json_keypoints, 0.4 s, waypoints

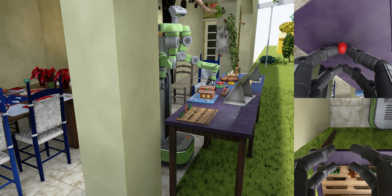R 144 -567 1014, 1 -1 -100, -1 100 -1, 25, tips 18 -20 147, 18 21 147, -18 20 147, -18 -20 146. L 319 369 823, -20 -37 -91, 87 -49 0, 10, tips 18 11 146, 18 -15 146, -18 -5 146, -18 6 146. Base. Camera 890 -2220 1447, -46 84 -27, 88 47 -4
{"right": {"points": [143.2, -566.4, 1133.8, 144.3, -589.7, 1014.0, 143.9, -544.8, 1013.7], "thumb": [18.2, -20.2, 146.7], "index": [18.4, 20.7, 146.8], "middle": [-18.4, 20.0, 146.6], "ring": [-18.4, -20.0, 146.4]}, "left": {"points": [343.8, 413.0, 932.1, 332.5, 361.7, 823.1, 306.3, 376.6, 823.0], "thumb": [18.3, 11.1, 145.5], "index": [18.4, -15.0, 145.6], "middle": [-18.4, -4.9, 145.6], "ring": [-18.4, 5.7, 145.7]}, "base": [0.0, 0.0, 0.000]}

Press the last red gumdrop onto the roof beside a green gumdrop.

{"right": {"points": [143.4, -566.2, 1133.9, 144.5, -589.1, 1014.1, 144.1, -544.9, 1013.8], "thumb": [18.2, -19.8, 146.1], "index": [18.4, 20.6, 147.1], "middle": [-18.4, 19.7, 146.7], "ring": [-18.4, -20.3, 146.5]}, "left": {"points": [359.5, 395.2, 963.4, 343.3, 345.7, 854.9, 325.3, 354.4, 855.4], "thumb": [18.3, 5.3, 143.5], "index": [18.4, -6.3, 142.6], "middle": [-18.4, 4.1, 141.7], "ring": [-18.4, -3.3, 141.7]}}
